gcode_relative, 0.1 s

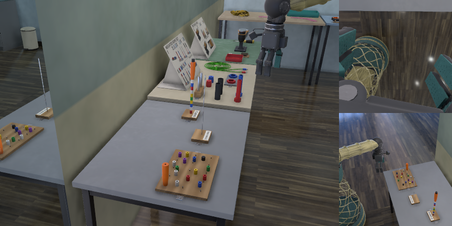R 631 -203 373, 0 0 -100, 0 -100 0, 112. Camera 319 962 744, 48 -76 -43, -84 -54 1

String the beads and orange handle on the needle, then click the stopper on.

G91 G1 X-0.4 Y0.3 Z-0.3 A0.0 B0.0 C0.0 S71.9
